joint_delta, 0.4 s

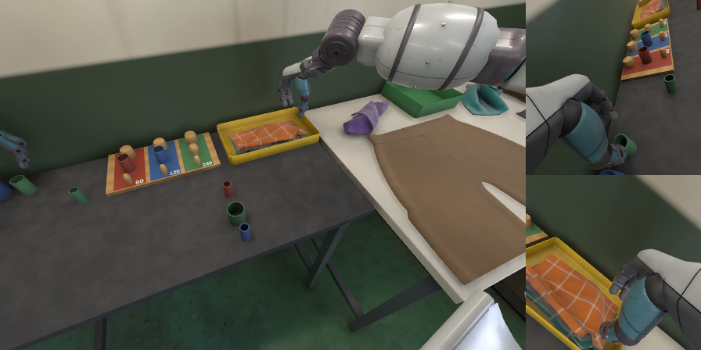R joints 113 79 -85 110 66 -57 37, 718 -461 128, 0 0 -100, 100 0 0, 52, tips 21 22 153, 30 94 154, 6 94 154. L joints 108 42 -73 58 109 -71 -59, 912 316 95, -1 -1 -100, -37 93 -1, 48, tips 21 -24 153, 30 -92 155, 6 -92 155. Torso joints 382. Head -32 49. Camera 219 -41 530, 56 -35 -75, -52 -85 0

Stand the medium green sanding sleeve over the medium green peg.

R500500500500500500500501t500500500i500500500m500499500 L497500500495497502495499t500501500i500500500m500500500
